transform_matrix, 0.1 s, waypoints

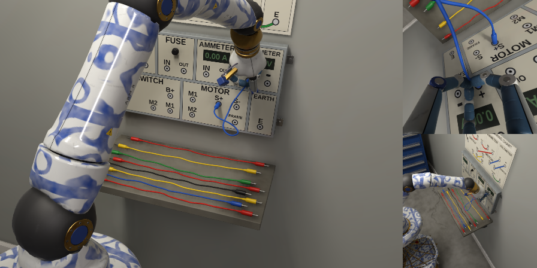R 685 -155 1091, 57 0 -82, 70 52 49, 0, tips 0 -2 133, 10 4 132, -10 4 131. Base. Camera -289 -312 1456, 85 25 -47, 30 -95 5
matrix: -0.431 0.698 0.572 0.685 0.852 0.524 0.002 -0.155 -0.299 0.488 -0.820 1.091; gripper: 0.000; thumb: 0.000 -0.002 0.133; index: 0.010 0.004 0.132; middle: -0.010 0.004 0.131
base: 0.000 0.000 0.000

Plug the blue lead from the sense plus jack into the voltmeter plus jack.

matrix: -0.430 0.698 0.572 0.690 0.853 0.523 0.003 -0.153 -0.297 0.489 -0.820 1.090; gripper: 0.001; thumb: 0.000 0.006 0.128; index: 0.002 0.001 0.127; middle: -0.003 0.002 0.127
